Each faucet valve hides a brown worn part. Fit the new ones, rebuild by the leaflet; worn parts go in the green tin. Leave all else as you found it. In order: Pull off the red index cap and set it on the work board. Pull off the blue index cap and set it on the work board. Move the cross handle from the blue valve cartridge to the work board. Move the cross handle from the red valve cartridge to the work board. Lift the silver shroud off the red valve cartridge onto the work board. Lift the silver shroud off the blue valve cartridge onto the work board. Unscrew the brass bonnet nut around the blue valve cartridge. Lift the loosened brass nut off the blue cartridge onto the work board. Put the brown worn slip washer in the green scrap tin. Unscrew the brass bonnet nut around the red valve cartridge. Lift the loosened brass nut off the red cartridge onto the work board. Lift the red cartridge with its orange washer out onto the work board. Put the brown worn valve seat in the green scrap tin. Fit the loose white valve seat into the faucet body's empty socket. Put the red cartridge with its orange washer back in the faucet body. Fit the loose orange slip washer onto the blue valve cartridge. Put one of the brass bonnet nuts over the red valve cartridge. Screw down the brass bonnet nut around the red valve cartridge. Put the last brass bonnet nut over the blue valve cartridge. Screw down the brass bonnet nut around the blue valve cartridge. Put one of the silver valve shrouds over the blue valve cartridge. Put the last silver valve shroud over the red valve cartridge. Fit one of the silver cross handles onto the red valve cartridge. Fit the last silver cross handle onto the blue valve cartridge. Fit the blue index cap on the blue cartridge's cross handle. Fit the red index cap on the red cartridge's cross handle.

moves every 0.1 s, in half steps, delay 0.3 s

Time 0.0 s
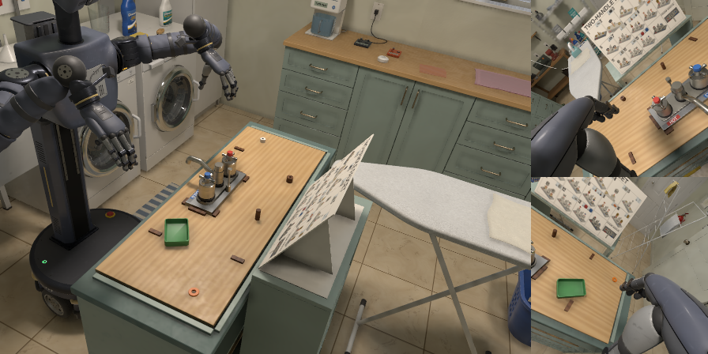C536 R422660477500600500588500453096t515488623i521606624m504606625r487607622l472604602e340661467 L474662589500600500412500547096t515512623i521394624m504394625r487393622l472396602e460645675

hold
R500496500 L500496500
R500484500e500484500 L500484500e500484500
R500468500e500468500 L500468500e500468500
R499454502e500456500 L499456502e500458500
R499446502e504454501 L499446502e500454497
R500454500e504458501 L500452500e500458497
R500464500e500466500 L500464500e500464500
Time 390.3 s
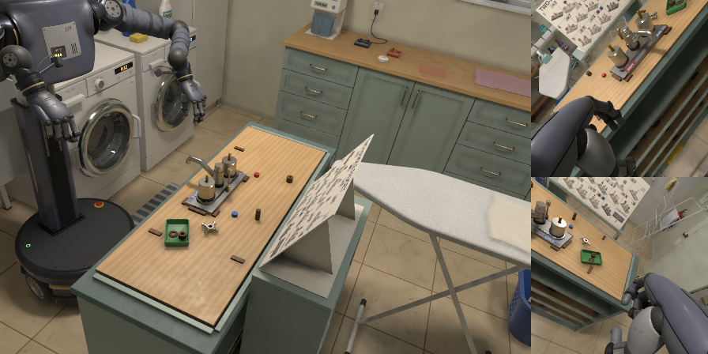C536 R383665493500600500588500452021t516522607i517571608m506544574r490540566l478538559e286643487 L448705612500600500428500569048t515485624i524421625m506421625r490460566l479461560e423659710

L445524414500512500500
L446522416500512500500
L450522424500510500500
L459518438500508500500
L477510464
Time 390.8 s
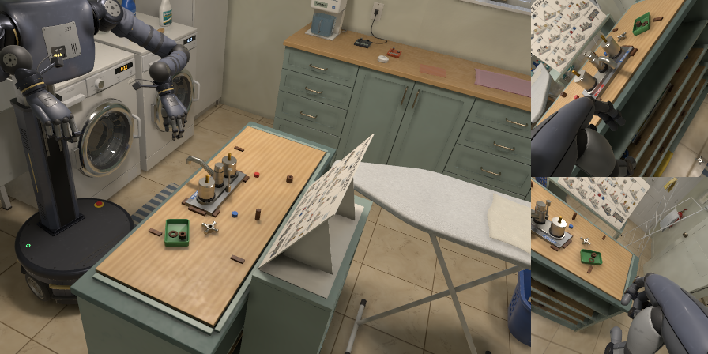C536 R383665493500600500588500452021t516522607i517571608m506544574r490540566l478538559e286643487 L434711592500600500435500576048t515485624i524421625m506421625r490460566l479461560e426674692

L491502488
hold
hold
hold
R500504500 L500504500
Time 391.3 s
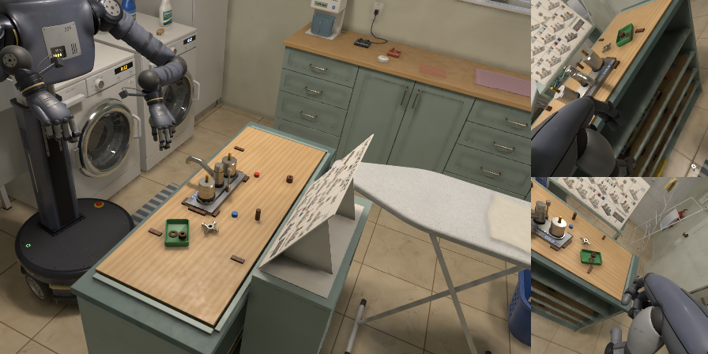C536 R383665493500600500588500452021t516522607i517571608m506544574r490540566l478538559e286643487 L427714581500600500439500579048t515485624i524421625m506421625r490460566l479461560e425681678

R500510500e500510500 L500510500e505504504
R500516500e500518500 L500516500e506512502
R500522500e500524500 L502522501e503522502
R500528500e500530500 L500528500500502500500e502530501
R500534500e500536500 L500536500e502536501
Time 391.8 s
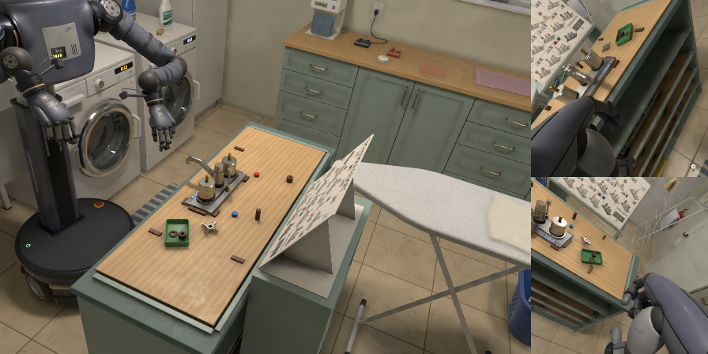C536 R383666494500600500588500452021t516522607i517571608m506544574r490540566l478538559e286644487 L427715581500600500439500579048t515485624i524421625m506421625r490460566l479461560e425682679

R500540500e500542500 L500540500e500542500
R500546500e500544500 L500546500e499544502
R500552500e497546500 L500552500e496546502
R500552500e496544502 L500552500e496546502
R499546502e497542500 L500546500e499544502
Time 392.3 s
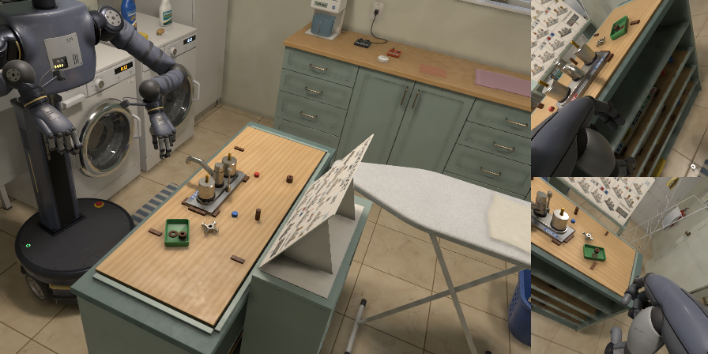C536 R383677493500600500588500452021t516522607i517571608m506544574r490540566l478538559e286655487 L427726581500600500439500580048t515485624i524421625m506421625r490460566l479461560e426692679

R499544502e500542500 L500544500e500542500
R500542500e500542500 L500542500e500542500
R500538500e503542500 L500538500e500540500
R500538500e500540500 L500538500e500540500
R500540500e500540500 L500538500e502540501
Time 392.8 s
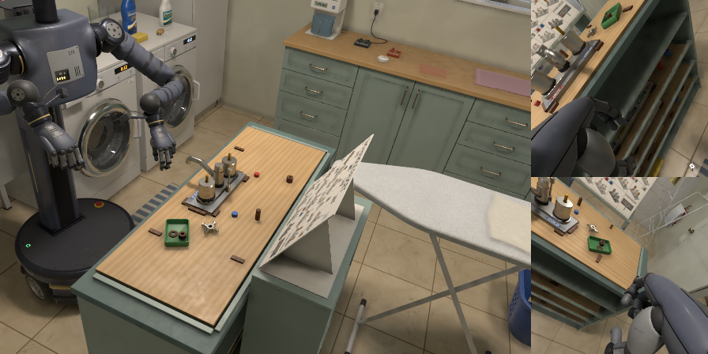C536 R382688493500600500588500452021t516522607i517571608m506544574r490540566l478538559e286664488 L427737581500600500439500580048t515485624i524421625m506421625r490460566l479461560e425702679

R500542500e500542500 L499542502e500542500
R500540500e501542498 L500540500e500542500
R502542501e500542500 L500544500e499542502
R500538500e500540500 L500538500e500540500
R499538502e500540500 L499538502e502538501
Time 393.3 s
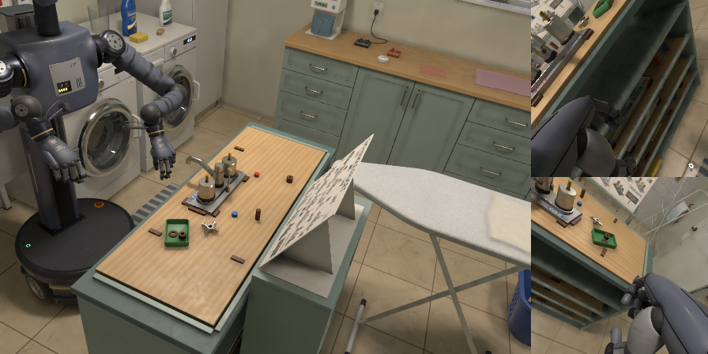C536 R383700493500600500588500452021t516522607i517571608m506544574r490540566l478538559e286677488 L427749581500600500439500579048t515485624i524421625m506421625r490460566l479461560e425715679

R499538502e500540500 L500538500e502540501
R500542500e500542500 L500544500e500542500
R500542500e500542500 L500544500e500542500
R500542500e500542500 L500542500e500542500
R500540500e500540500 L500538500e500542500
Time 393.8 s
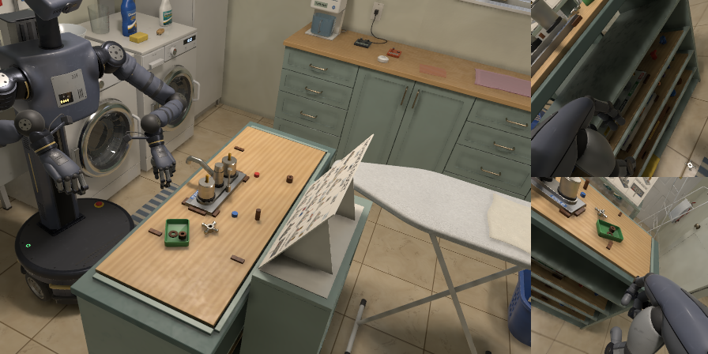C536 R383710494500600500588500452021t516522607i517571608m506544574r490540566l478538559e286686488 L427759581500600500439500579048t515485624i524421625m506421625r490460566l479461560e425724679

R500540500e500540500 L500538500e500542500
R500540500e500542500 L500540500e500540500
R500540500e500540500 L500540500e500540500
R500540500e500540500 L500540500e500540500
R500542500e500540500 L500542500e499542502
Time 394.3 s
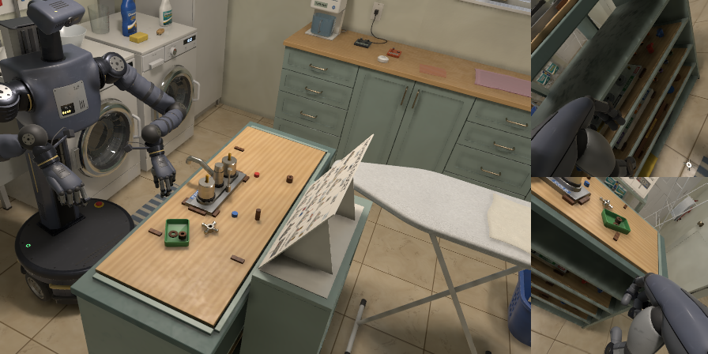C536 R383721493500600500588500452021t516522607i517571608m506544574r490540566l478538559e286697488 L427770581500600500439500579048t515485624i524421625m506421625r490460566l479461560e425735679

R500542500e500540500 L500542500e500540500
R500540500e500540500 L500540500e502540501
R500540500e500542500 L500540500e502542501
R499542502e500544500 L499542502e500544500
R499542502e500544500 L500542500e500544500
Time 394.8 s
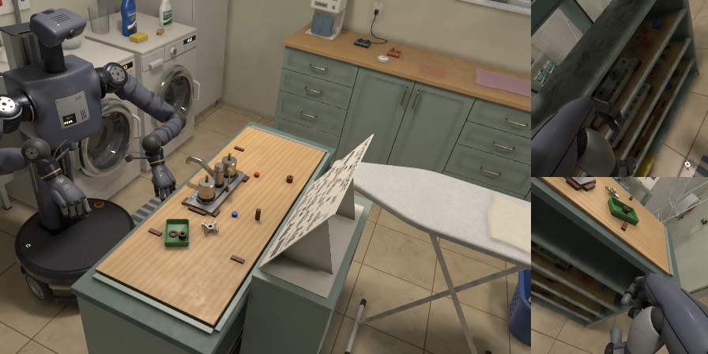C536 R383733493500600500588500452021t516522607i517571608m506544574r490540566l478538559e286710488 L427782581500600500439500579048t515485624i524421625m506421625r490460566l479461560e425748679

R500542500e500542500 L500542500e500542500
R500540500e500542500 L500540500e500540500
R500540500e500540500 L500542500e499540502
R500540500e500540500 L500540500e500540500
R500540500e500540500 L500540500e500540500
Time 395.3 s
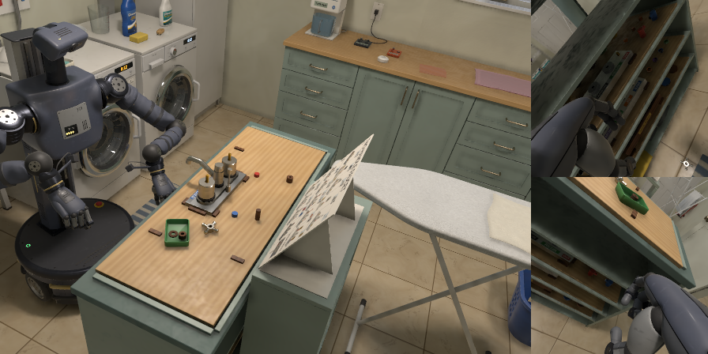C536 R383743493500600500588500452021t516522607i517571608m506544574r490540566l478538559e286719488 L427792581500600500439500579048t515485624i524421625m506421625r490460566l479461560e425757679

R500538500e500540500 L500538500e500540500
R500538500e500540500 L500538500e500540500
R500538500e500540500 L500538500e502540501
R500540500e501540498 L500538500e502540501
R500536500e503540500 L499536502e502540501
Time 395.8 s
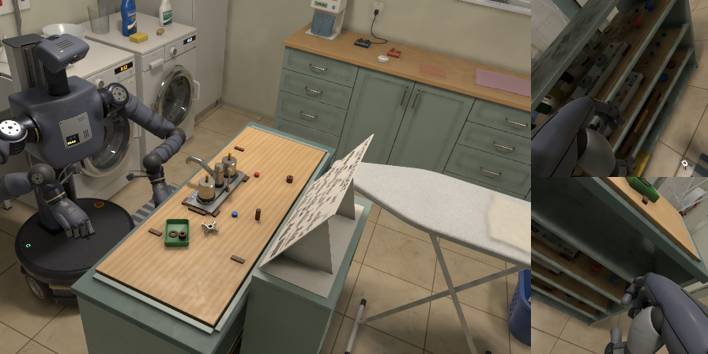C536 R383755493500600500588500452021t516522607i517571608m506544574r490540566l478538559e286732488 L427804581500600500439500579048t515485624i524421625m506421625r490460566l479461560e425770679

R500530500e504538498 L500532500e503538500
R502524501e503530500 L500524500e503530500
R500518500e501520498 L500516500e501520498
R499510502e500510500 L500510500
hold
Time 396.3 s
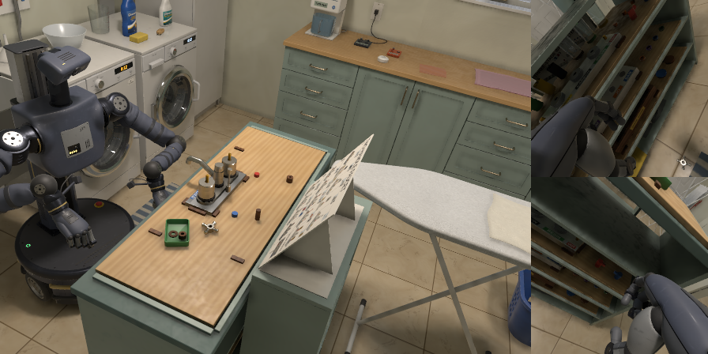C536 R383763493500600500588500453021t516522607i517571608m506544574r490540566l478538559e287742487 L427813581500600500439500579048t515485624i524421625m506421625r490460566l479461560e426779679

hold
hold
R500504500 L500504500
R500512500e500512500 L500510500e500510500
R500520500e500522500 L500520500e500520500
R500530500e500530500 L500530500e500530500
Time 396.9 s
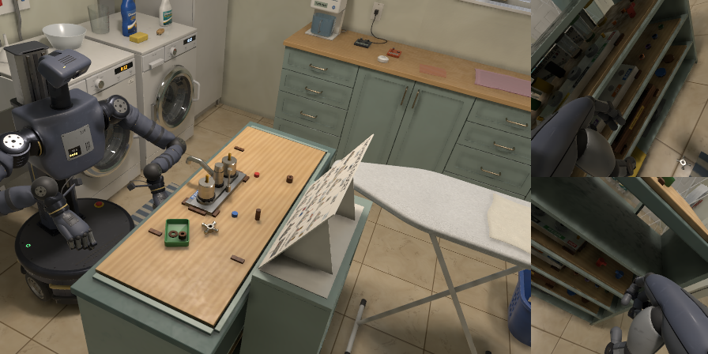C536 R383764494500600500588500452021t516522607i517571608m506544574r490540566l478538559e286743487 L427814581500600500439500579048t515485624i524421625m506421625r490460566l479461560e426781679

R500536500e500536500 L500538500e500536500
R500544500e497542500 L499546502e499542502
R500552500e497544500 L500552500e496546502
R500548500e497542500 L500548500e497544500
R500542500e500542500 L500542500e500542500
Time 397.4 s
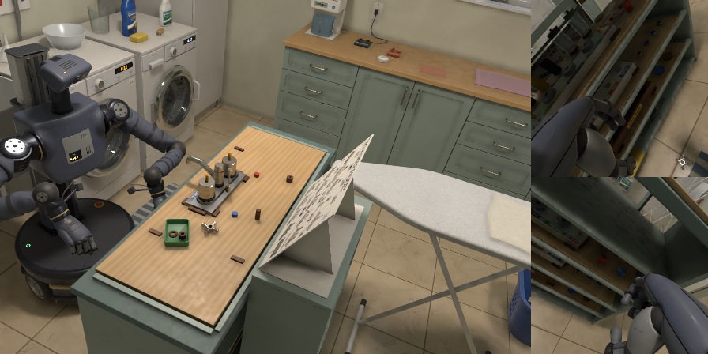C536 R383772494500600500588500452021t516522607i517571608m506544574r490540566l478538559e286751487 L427821581500600500439500580048t515485624i524421625m506421625r490460566l479461560e425789679

R500542500e500542500 L500542500e502542501
R500544500e500544500 L500544500e500544500
R500544500e500544500 L500544500e499544502
R500540500e500542500 L500540500e500542500
R500542500e500542500 L500542500e500542500
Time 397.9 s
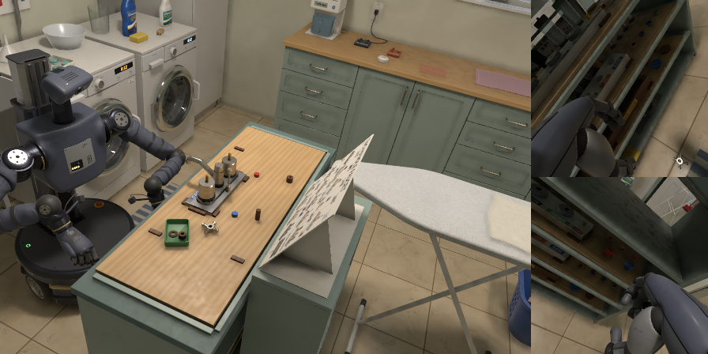C536 R383784493500600500588500452021t516522607i517571608m506544574r490540566l478538559e286763488 L427834581500600500439500580048t515485624i524421625m506421625r490460566l479461560e425801679

R500542500e500542500 L500540500e500542500
R500544500e500542500 L500542500e499542502
R500540500e500540500 L500540500e500540500
R499538502e500540500 L500540500e502540501
R500542500e500542500 L500542500e502542501
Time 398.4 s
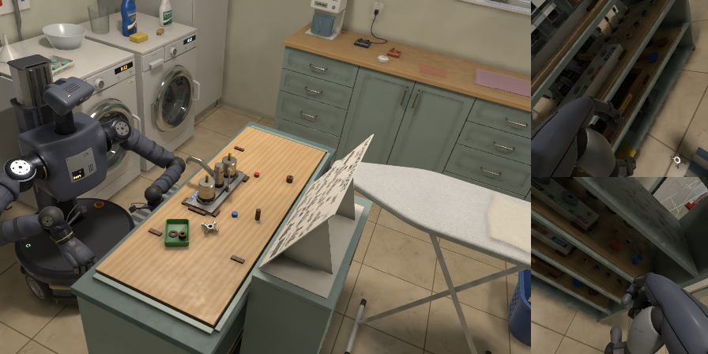C536 R383796493500600500588500452021t516522607i517571608m506544574r490540566l478538559e286774488 L427845581500600500439500579048t515485624i524421625m506421625r490460566l479461560e425812679

R500540500e500542500 L500542500e500542500
R500542500e500542500 L500542500e499542502
R499538502e500540500 L500538500e500540500
R500540500e500540500 L500538500e500540500
R500538500e500540500 L500538500e500540500
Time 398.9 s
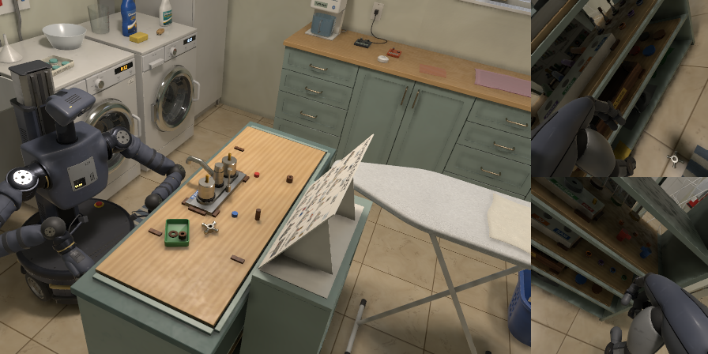C536 R383806493500600500588500452021t516522607i517571608m506544574r490540566l478538559e286783488 L427855581500600500439500579048t515485624i524421625m506421625r490460566l479461560e425821679

R500540500e500540500 L499540502e502540501
R500542500e500542500 L500542500e502542501
R500544500e500544500 L500544500e500544500
R500542500e500544500 L500544500e500544500
R502540501e503542500 L500540500e500542500
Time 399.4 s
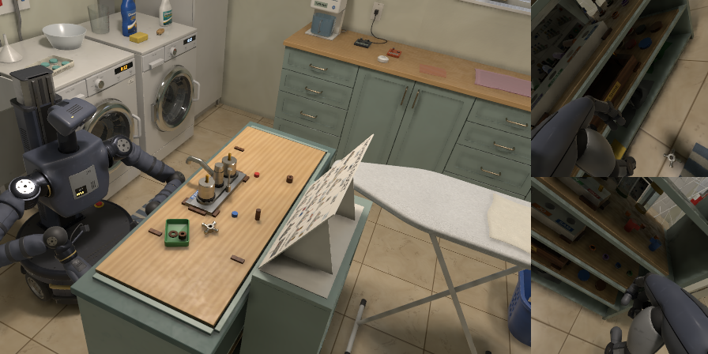C536 R383816493500600500588500452021t516522607i517571608m506544574r490540566l478538559e286793488 L427865581500600500439500579048t515485624i524421625m506421625r490460566l479461560e425831679

R500536500e503540500 L500534500e501540498
R500528500e503538500 L500528500e504536498
R500518500e503526500 L500518500e503524500
L500508500e500510500
Le500502500
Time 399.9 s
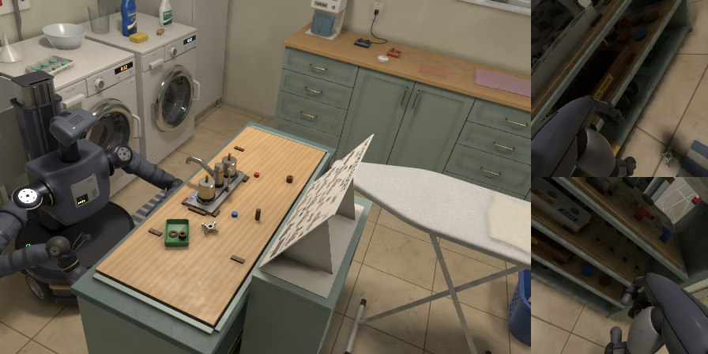C536 R383827494500600500588500452021t516522607i517571608m506544574r490540566l478538559e286805488 L427876581500600500439500579048t515485624i524421625m506421625r490460566l479461560e425843679

hold
hold
hold
L500528500
L498558499
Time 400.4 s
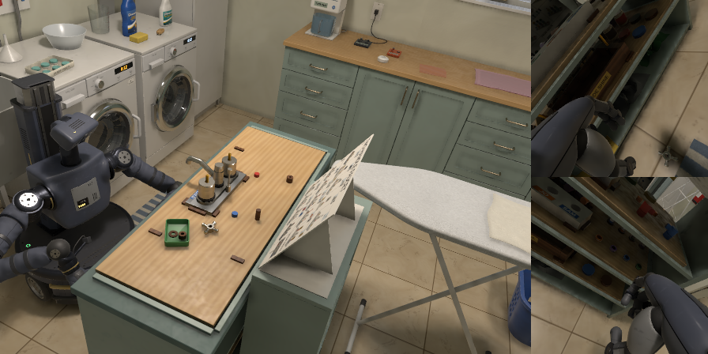C536 R383829494500600500588500452021t516522607i517571608m506544574r490540566l478538559e287808487 L427879581500600500439500579048t515485624i524421625m506421625r490460566l479461560e426846679

L498584499
L500598497
L500608497
L498610496e470528500
L498610496e471528495
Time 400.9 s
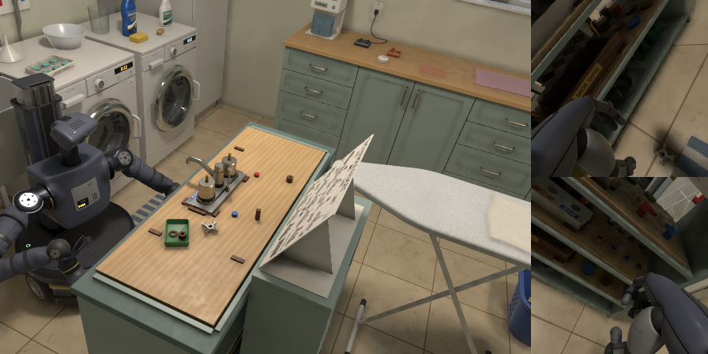C536 R383829494500600500588500452021t516522607i517571608m506544574r490540566l478538559e287808487 L427895580500600501439499579048t515485624i524421625m506421625r490460566l479461560e421851680

L500608497498498499500e472528491
L498596499
L500576497
L500544497
L500516500
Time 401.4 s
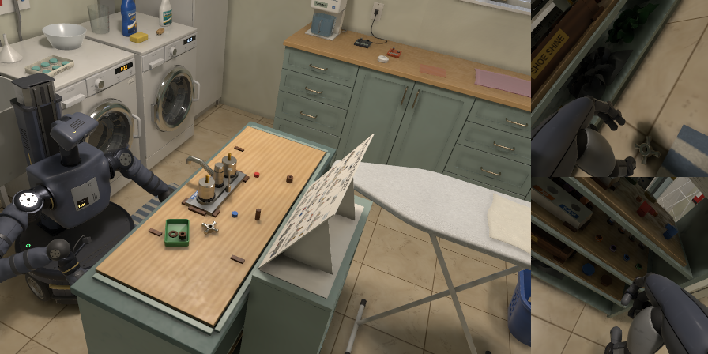C536 R383830493500600500588500452021t516522607i517571608m506544574r490540566l478538559e287808487 L427921580500600500439500579048t515485624i524421625m506421625r490460566l479461560e415857679

hold
hold
L500518500500498500500
L499536502500496500500
L497542500499496502500
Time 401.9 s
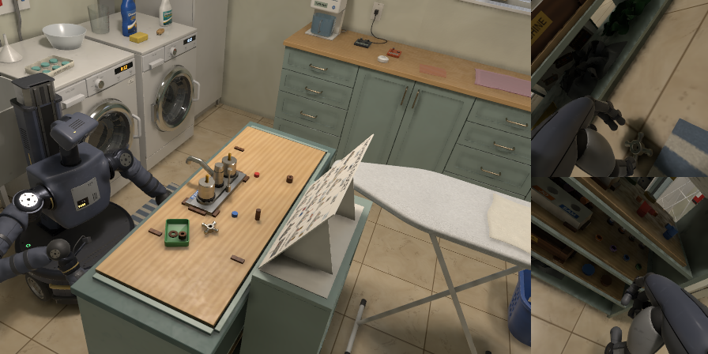C536 R383829493500600500588500452021t516522607i517571608m506544574r490540566l478538559e287808487 L427928579500600500439500579048t515485624i524421625m506421625r490460566l479461560e411860677

L497536500
L500526500500498500500
L502518501
L500514500500498500500
L499514502500498500500
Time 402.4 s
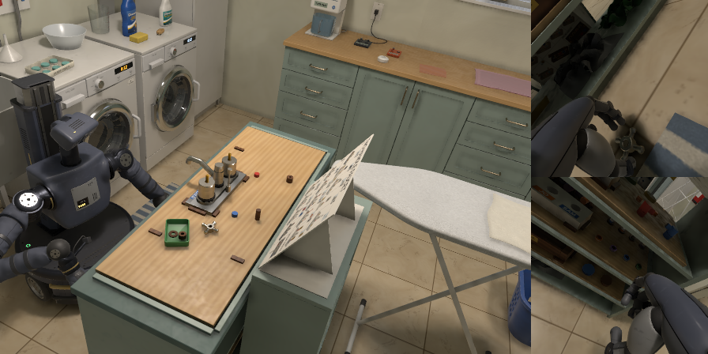C536 R383829494500600500588500452021t516522607i517571608m506544574r490540566l478538559e287808487 L426937579499600500437500578048t515485624i524421625m506421625r490460566l479461560e408863676

L498508499
hold
hold
Lt500496500i500504500m500504500
Lt500488500i500512500m500512500
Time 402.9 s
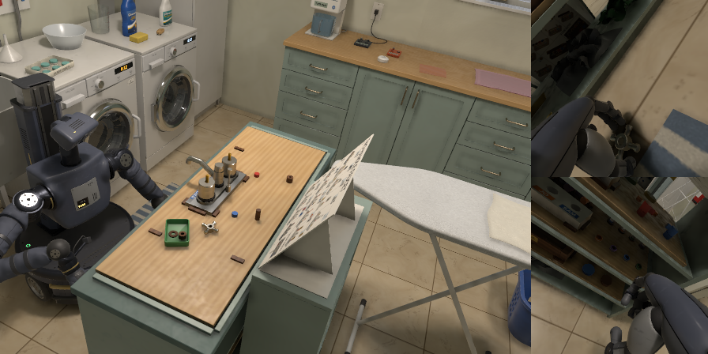C536 R383830494500600500588500452021t516522607i517571608m506544574r490540566l478538559e287808487 L426940579500600500436500577048t515485624i524421625m506421625r490460566l479461560e407864674

Lm500512500
Lt500490500i500512500m500512500
Lt500492500i500505500m500505500
Lt500498501i500498500m500505500
Lt501500500i499501500m500502499
Lt501496498i499504499m500504498r500500498l500500498
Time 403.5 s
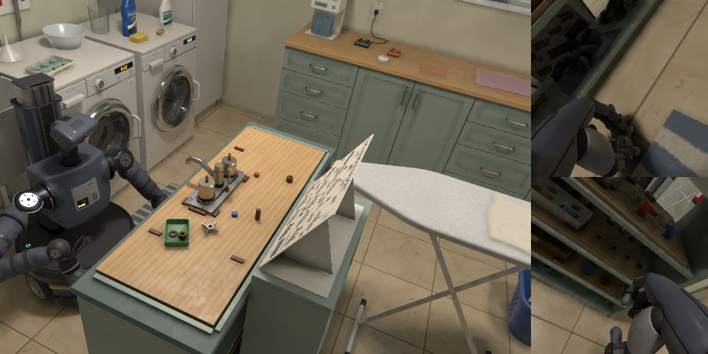C536 R383830494500600500588500452021t516522607i517571608m506544574r490540566l478538559e287808487 L426940579500600500436500577023t515473624i524435625m506435626r490460566l479461560e407864674

Lt501494498m500502498r500500497
Ll501500497
Lt500492499i500506499m500503500r500500497
Lr500500497l501499497
Lt501492498
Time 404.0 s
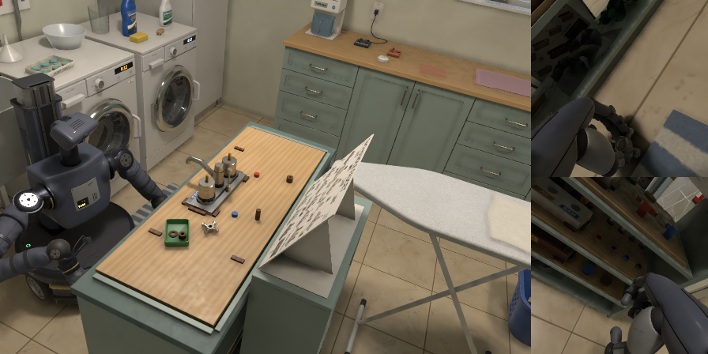C536 R383830494500600500588500452021t516522607i517571608m506544574r490540566l478538559e287808487 L426940579500600500436500577021t515472624i524435625m507437625r490460564l479461558e407864674

L502500501t501490497i499506498m499504498r500500497l500500498
L502494501m499505498l500500498
L502486501t502489497i499508498m499506498r500499497l500500498
L500476500m500507498l500499498
L498468499t500497499i500501500m500505498r500499498l500499498
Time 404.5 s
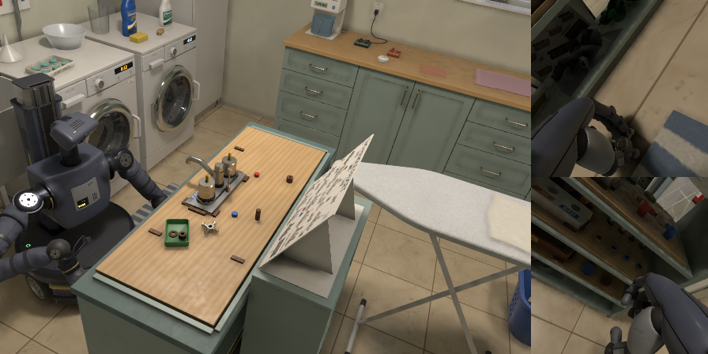C536 R383830494500600500588500452021t516522607i517571608m506544574r490540566l478538559e287808487 L427940579500600500436500577019t514471624i524435626m506438625r490460560l479460554e407864675

L498454499t499501501m500501500r500499499l500499499
L500444500t499501501i500500501r500499499e521484512
L502460501t499505502i500497501m500496501r500501509l500502508e517486508
Lt500503502m500496501r500501509l501502508e506494502
hold
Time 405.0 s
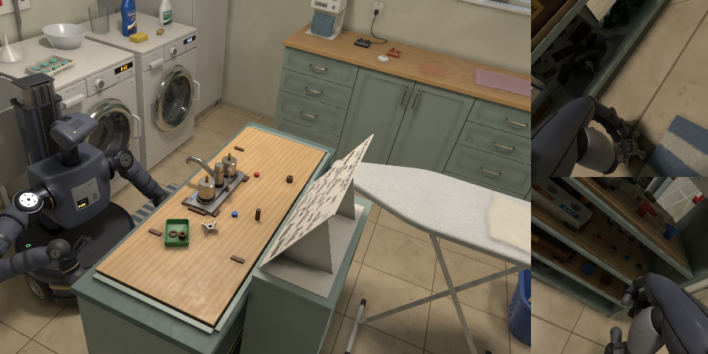C536 R383830494500600500588500452021t516522607i517571608m506544574r490540566l478538559e287808487 L427931579500600500436500577007t516464622i523442624m506443624r490459557l478459552e410861677

Ll500500502
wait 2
Lt500501500i501498501
Lt499508502i500489503m500505496
Lt499523502i498478503m499517480
Lt500533500i496466500m500518463
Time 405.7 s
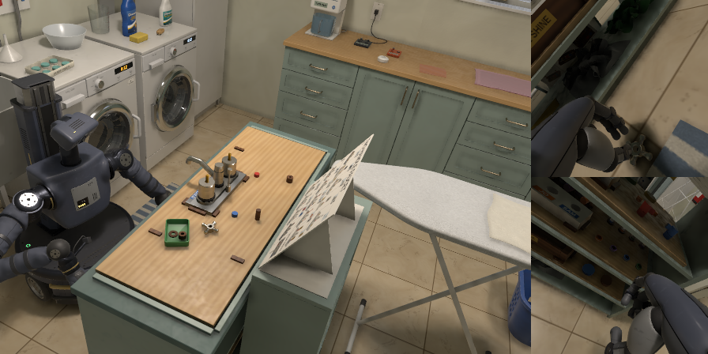C536 R383830494500600500588500452021t516522607i517571608m506544574r490540566l478538559e287808487 L427928580500600500436500577013t515467625i523439625m506439625r490459566l479461560e410861678

Lt501533497i494471497m500509461
Li495481496m501500472
Lt500512498i495489497m501499486
Lt500507498
Lt500504499
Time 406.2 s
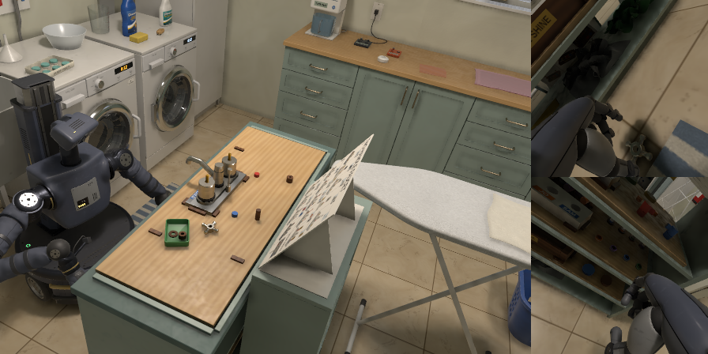C536 R383830494500600500588500452021t516522607i517571608m506544574r490540566l478538559e287808487 L427928580500600500436500577052t515499626i520405627m505458589r490459566l478461560e410861678

hold
hold
L499512504500510500500t500494502i500508502
L498524506500520500500t500486502i500518502
L498526506500520500500t500487501
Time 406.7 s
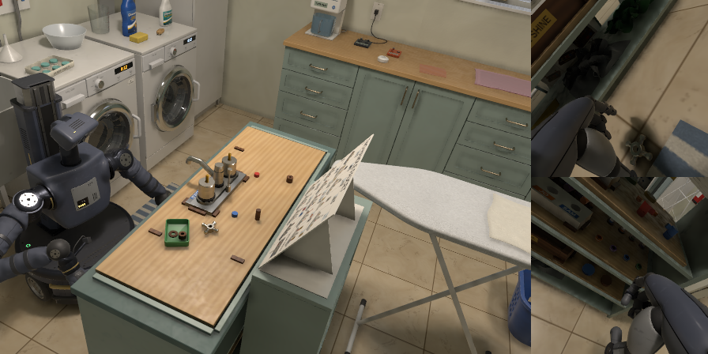C536 R383830493500600500588500452021t516522607i517571608m506544574r490540566l478538559e287808487 L427928580500600500436500577072t515512623i515394624m506457575r490459566l478461560e410861678

L498520503500516500500t500489500i500511500
L500512503t500492499i500511500
L500504503t500489500i500511500
Lt500488500i500511500
Lt500489500i500505500
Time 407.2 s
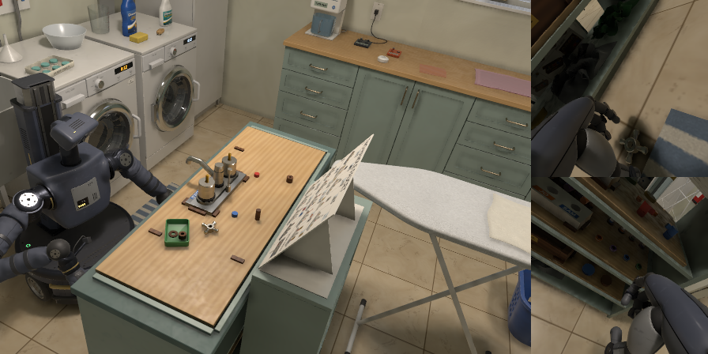C536 R383830493500600500588500452021t516522607i517571608m506544574r490540566l478538559e287808487 L426933581500600500447500585045t515496625i515415626m506457575r490459566l478461560e412859678

Lt500499500i500503500m500500499
Lt500495499i500508498m500500497r500500498l500500498
Lt500497500i500501500m499500500r500501500l501500500
Lt500500499i500499500m500500501
L498500499t500499500r500500501l500500501
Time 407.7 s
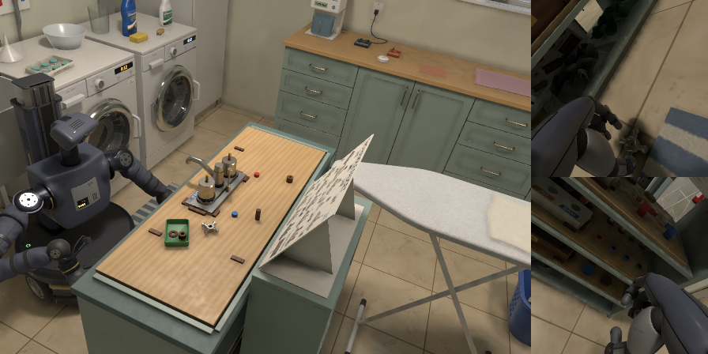C536 R383830494500600500588500452021t516522607i517571608m506544574r490540566l478538559e287808487 L426933581500600500447500585029t515485625i515425626m506457574r490459566l478461560e412859678

hold
hold
hold
hold
L500516500
L500530500498498499500
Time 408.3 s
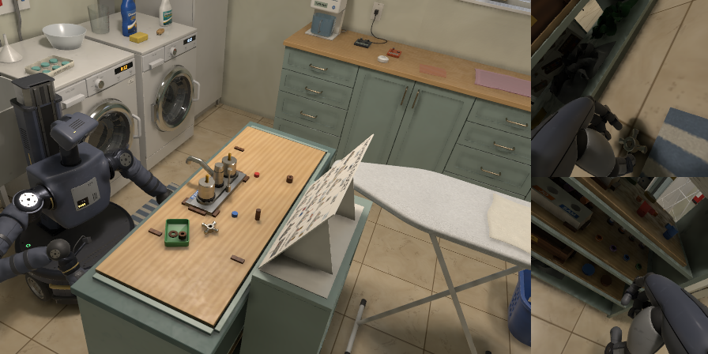C536 R383830494500600500588500452021t516522607i517571608m506544574r490540566l478538559e287808487 L426933581500600500447500585025t515481624i515426625m506457574r490460566l478461560e412859678

L500530500
L501520498500498500500
L502516501
L500514500
L500508500
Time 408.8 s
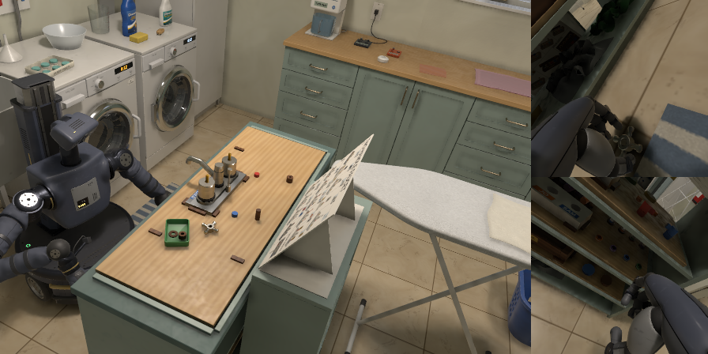C536 R383830494500600500588500452021t516522607i517571608m506544574r490540566l478538559e287808487 L426938581500600500446500584025t515481624i515426625m506457574r490460566l478461560e410861677

hold
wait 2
Lt500496500i500504500
Lt500488500i500512500
hold
Lt500489500i501511500
